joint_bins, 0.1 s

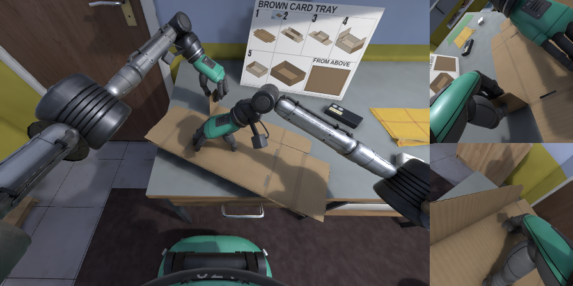R joints 56 36 -57 109 76 -69 -32, 436 -2 795, 1 3 -100, 3 100 3, 96, tips 15 -11 122, 21 106 124, 4 106 125, -13 107 121, -28 104 102. L joints 85 1 -48 32 83 -92 -85, 618 9 846, 1 0 -100, 33 94 0, 0, tips 16 -44 120, 21 -58 123, 4 -61 123, -13 -62 122, -28 -88 110. Torso joints 183. Base. Head 0 44. Camera 166 0 1219, 57 0 -82, 0 -100 0

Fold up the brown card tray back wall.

128 128 128 128 128 128 128 232 128 128 128 128 128 128 128 128 128 128 128 128 128 128 128 128 128 128 128 128 128 128 0 128 125 126 128 129 127 128 128 128 128 130 127 128 128 128 128 128 128 128 128 128
